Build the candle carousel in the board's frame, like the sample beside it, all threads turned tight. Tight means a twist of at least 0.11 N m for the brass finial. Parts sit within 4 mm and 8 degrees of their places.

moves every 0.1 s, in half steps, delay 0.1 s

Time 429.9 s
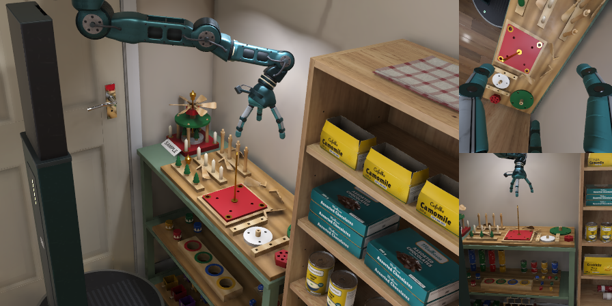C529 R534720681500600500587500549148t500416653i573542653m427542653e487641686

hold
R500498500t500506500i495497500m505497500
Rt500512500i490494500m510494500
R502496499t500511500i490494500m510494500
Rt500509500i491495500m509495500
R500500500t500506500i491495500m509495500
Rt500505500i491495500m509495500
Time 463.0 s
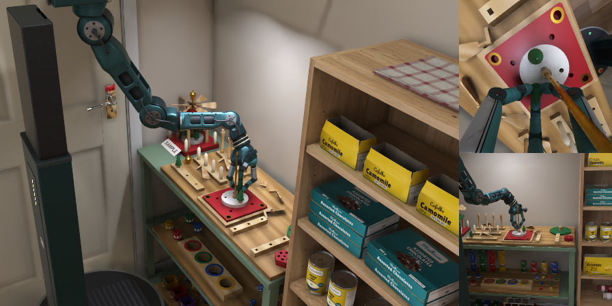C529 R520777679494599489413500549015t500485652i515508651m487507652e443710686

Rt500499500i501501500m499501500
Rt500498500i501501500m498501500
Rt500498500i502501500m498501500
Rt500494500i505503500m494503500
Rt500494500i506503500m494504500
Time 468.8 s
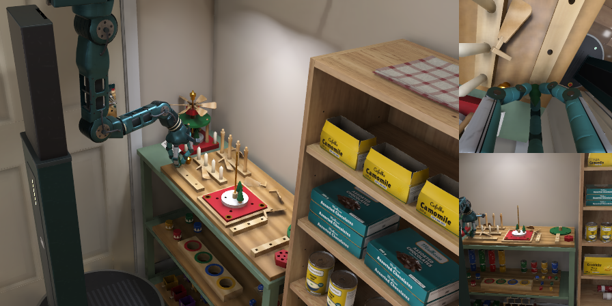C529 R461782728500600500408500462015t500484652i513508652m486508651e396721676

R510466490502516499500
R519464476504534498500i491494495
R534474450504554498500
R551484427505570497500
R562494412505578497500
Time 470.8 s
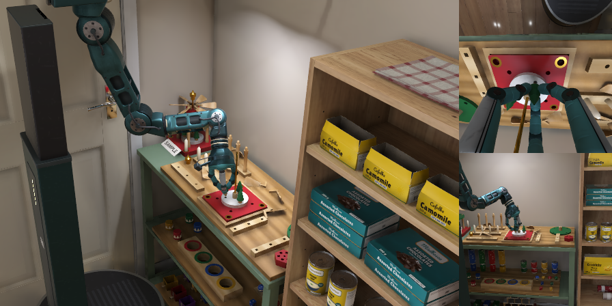C529 R506773670513599501497500600014t500483652i512507652m487508651e432716683

Ri492493495m507493496
Ri492493495m507493496
Ri492493495m507493496
Ri492493495m507493496
Ri492493495m507493496
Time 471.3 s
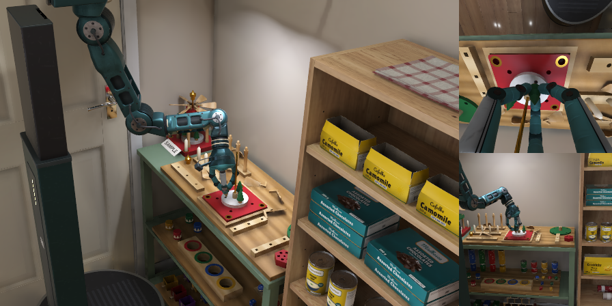C529 R506773670513599500497500600014t500484652i512507652m487508651e432715683

Ri492493495m507492496
Ri493493495m507492496
R498502501i493493495m507492495
R496504502i493493495m507492495
R496504502i493493496m507492496
R498506501i493493496m506493496
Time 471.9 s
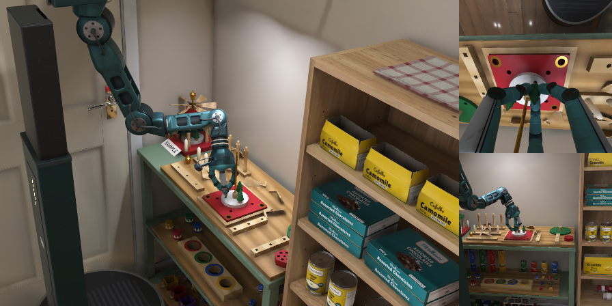C529 R506773670513599500497500600014t500484652i512507652m487508651e432716683

R498514501i493492495m506493496
R498520501i492492495m506492496
R500516500i492492495m506492496
R500508500i493493496m506492496
Ri493493496m506492496
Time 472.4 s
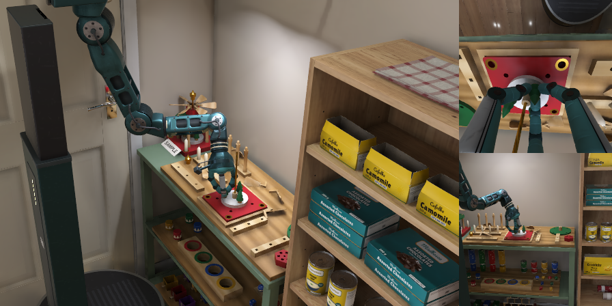C529 R505777670513599500497500600014t500484652i512507652m487508651e432716683

Ri493493496m506492496
Ri493492496m506492496
Ri493492496m506492496
Ri493492496m506492496
Rt500505498i496496498m504496498
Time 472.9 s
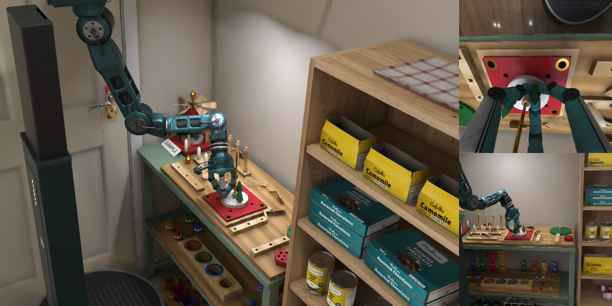C529 R505777670513599500497500600014t500484652i512507652m487508651e432716683

Rt500501500i500499500m500499500
Rt500499500i501500500m499500500
Rt500498500i501501500m499501500
Rt500498499i502501499m499501499
Rt500498499i502501499m498501499
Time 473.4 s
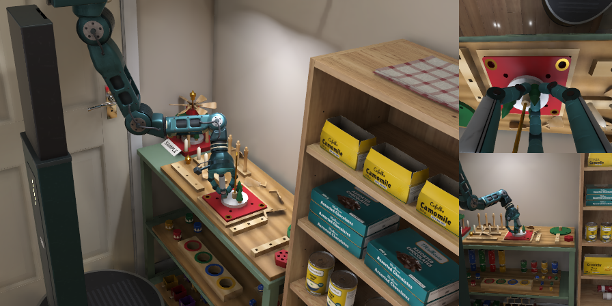C529 R505777670513599500497500600018t500482652i514508653m485509652e432716683

Rt500494500i507504500m494504500
hold
Rm496502501
hold
R500492500i501501500
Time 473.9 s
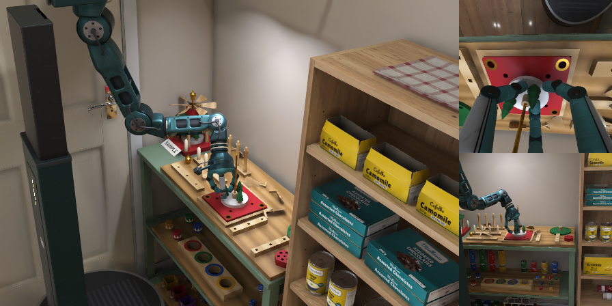C529 R505777670513599500497500600031t500476652i520512653m479512652e432716683

R497474499
R493458499
R488448499
R482450512499492503500t500501500i499500500
R471458534498474505500t500503499i495497498m504497498
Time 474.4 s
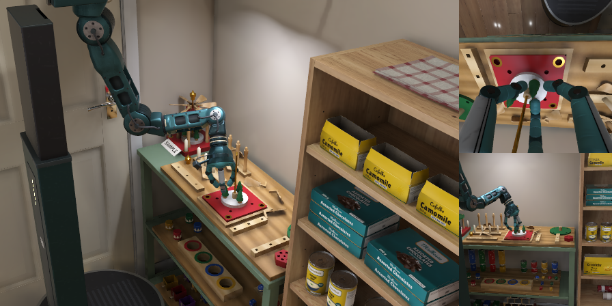C529 R504769670513599500497500600032t500475652i521512653m479512652e430716683

R474476566498454508500t500501500i498499500m501499500
R496498598496436509500i498499500m501499500
R516510618495424512500t500503499i496497498m504498499
R522514629497420511500t500500501i501500500m499500500
R515518617498428508500t500502499i497498499m503498499
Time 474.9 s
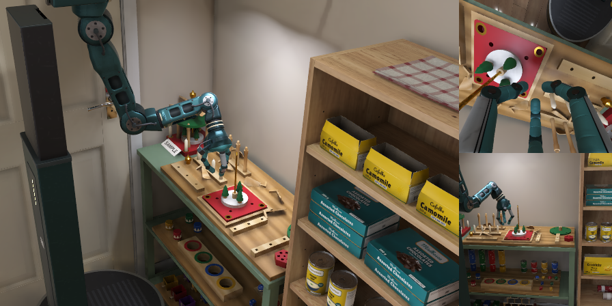C529 R501765689505600501454501589027t500477652i518510652m481511652e427717688

R507522589498444505500t500499501i502501501m499500501
R502520554499464503500t500501500i499500500m501499500
R502510524501482502500t500504499i495497498m505497498
Rt500501500i501500500m500500501
Ri502501501m498501501
